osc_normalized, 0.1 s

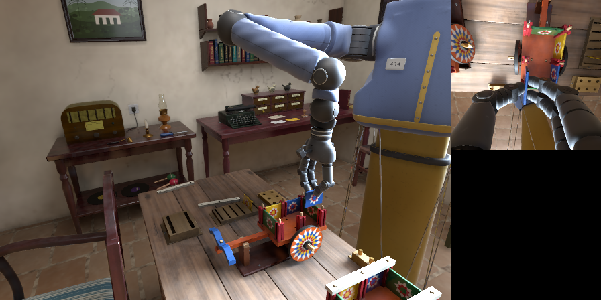R 619 -115 251, -1 -4 -100, -37 -93 4, 0, tips 0 -12 176, 15 11 178, -15 11 178. Base. Camera 1353 224 676, -66 -67 -34, -70 71 -4

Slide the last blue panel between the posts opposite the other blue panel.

[0.000, 0.000, -0.012, 0.000, 0.000, 0.000, 1.00, 0.000, 0.000, 0.000, 0.000, 0.000, 0.000, 0.000, 0.000, 0.000, 0.000, 0.000, 0.000]
